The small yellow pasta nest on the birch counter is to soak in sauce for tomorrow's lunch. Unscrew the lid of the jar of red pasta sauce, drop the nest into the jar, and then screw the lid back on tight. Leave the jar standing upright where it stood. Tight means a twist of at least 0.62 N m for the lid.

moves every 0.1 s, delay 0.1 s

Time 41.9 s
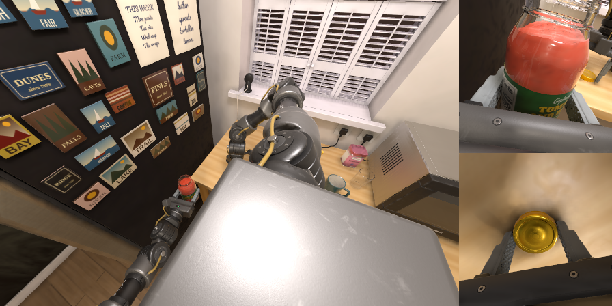C547 R508683380500600500568500426059e549567384 L452664348525513596597500474074e426623227

R500488499500499500500
R497478498500498500500
R493470495500496500500
R486461490500492500500
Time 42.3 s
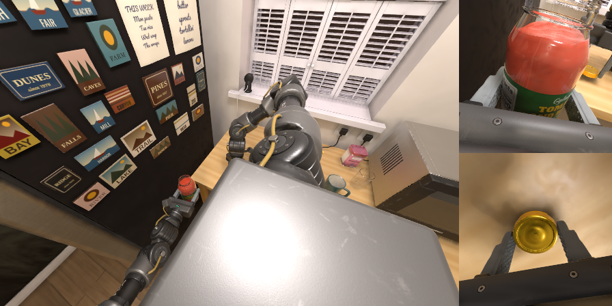C547 R507675379500600500570500428059e552564384 L452664348525513596597500474074e426623227

R479455485500487500500
R470452480500481500500
R464453476500478499500
R459455473500475499500
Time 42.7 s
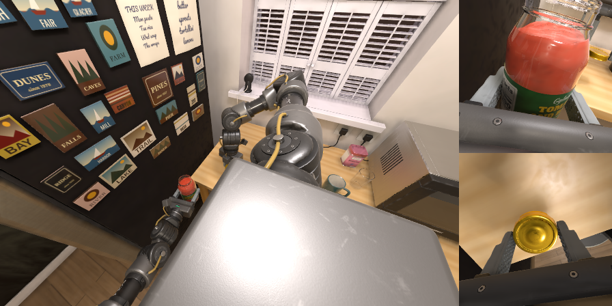C547 R498660374499600500582501442059e552561384 L452664348525512596597500474074e426623227

R457455471500474499500e457496511
R456455471500473500500e449487510
R456456471500473500500e444476509
R454462469500473499500e436469505 Le499500499
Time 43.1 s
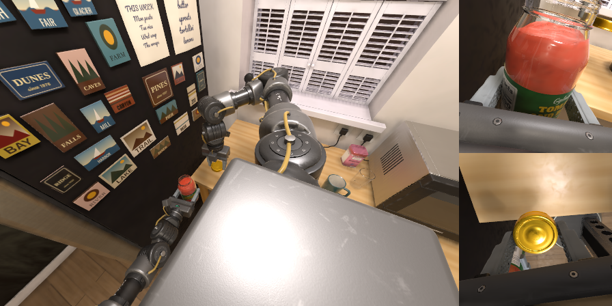C547 R482643363499600500596501473059e537559388 L452664348525513596597500474074e426623227

R453470468500474499500e432465500
R451481467500474499500e429464494
R452491468499476500500e431466486
R458501472499479500500e440476484
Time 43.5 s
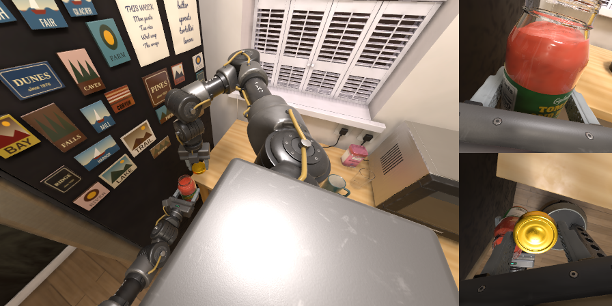C547 R464632351500600500600500508059e511546388 L452664348525512596597500474074e426623227

R467507477500484501500e454490486
R479512484500490501500
R489512491500494501500
R495510496
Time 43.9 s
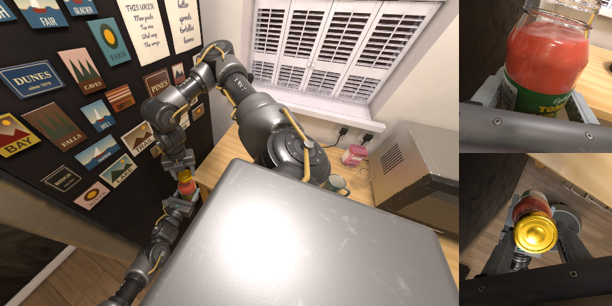C547 R452635344500600500596500528059e492540383 L453663348525512596597500474074e426623227

R499507498
hold
R500501499500500500500
hold
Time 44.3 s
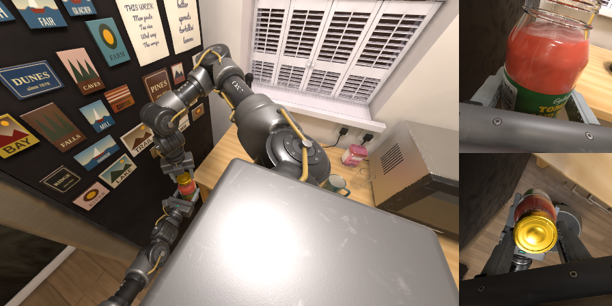C547 R451638343500600500596500529059e490543382 L452664348525513596597500474074e426623227

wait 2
R501501499
R501502499
R500505499
R500506499
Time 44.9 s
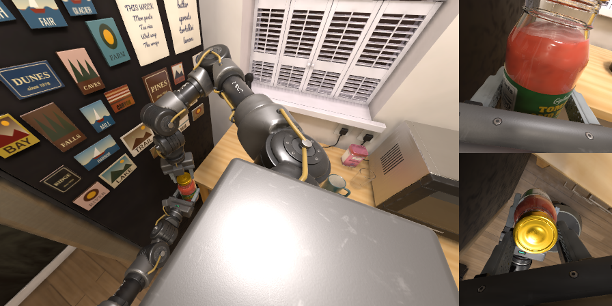C547 R451638343500600500596500529059e490543382 L452664348525513596597500474074e426623227

R500506499
R500504499
hold
hold
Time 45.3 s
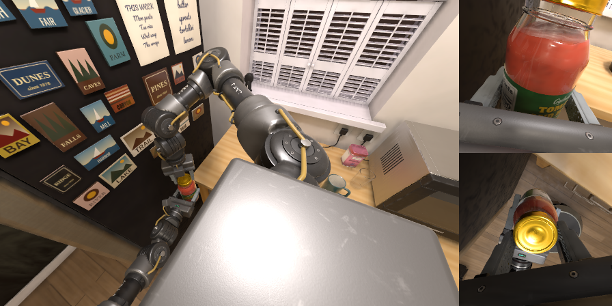C547 R451641343500600500596500529059e489545382 L452664348525513596597500474074e426623227

R501500499
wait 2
R500500499500506500500
R500500499500513500500
R500500499500524500500
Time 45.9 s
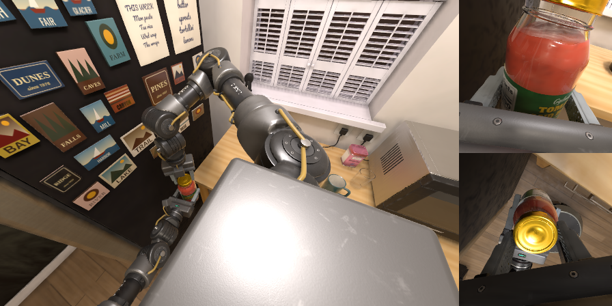C547 R451641343500600500596500527059e489545382 L452664348525513596597500474074e426623227

R500501499500534500500
R501501499500545500500e500501500
R501501499500553500500
R501501499500557500500
